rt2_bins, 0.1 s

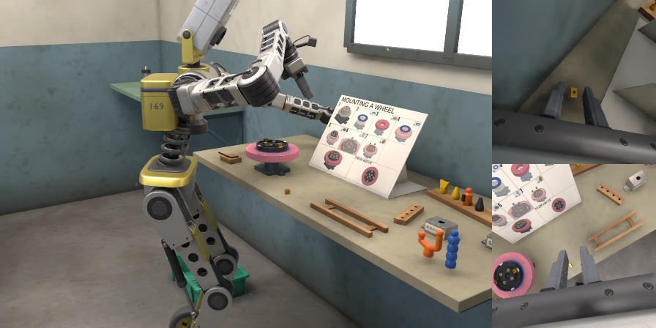R 405 -126 346, 48 13 -87, 26 -97 0, 20. L 656 355 24, 61 -48 -63, -55 -83 11, 29. Base. Camera 305 -1702 619, -5 95 -30, 100 6 0

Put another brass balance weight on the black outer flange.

0 128 128 128 128 128 128 209 128 128 128 128 128 127 188 128 128 128
